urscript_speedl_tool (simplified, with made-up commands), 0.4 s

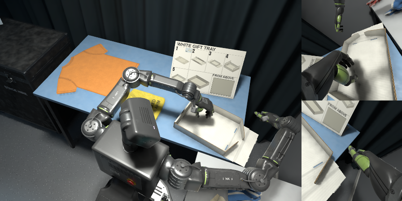R 617 1020 652, -15 99 4, 23 -1 97, 0, tips 64 96 79, 23 81 105, 5 86 112, -13 81 107, -32 69 92. L 304 1007 710, 0 100 1, -100 0 2, 34, tips 14 -22 124, 21 -71 125, 4 -71 125, -12 -72 121, -28 -74 110. Base. Camera 1892, 1 78 63, 100 -1 0

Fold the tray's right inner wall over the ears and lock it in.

right: speedl(in_tool([-0.015, -0.017, 0.045, -0.06, -0.06, 0.07]), a=5)
right: rq_move(255)
right: set_thumb([0.000, 0.000, 0.000])
right: set_index([0.000, 0.000, 0.000])
right: set_middle([0.000, 0.000, 0.000])
right: set_ring([0.000, 0.000, 0.000])
right: set_little([0.001, -0.002, -0.003])
left: speedl(in_tool([0.001, 0.000, 0.045, 0.00, 0.00, 0.00]), a=5)
left: rq_move(166)
left: set_thumb([0.000, 0.000, 0.000])
left: set_index([0.000, 0.000, 0.000])
left: set_middle([0.000, 0.000, 0.000])
left: set_ring([0.000, 0.000, 0.000])
left: set_little([0.000, 0.000, 0.000])
set_base([0.000, 0.000, 0.000])
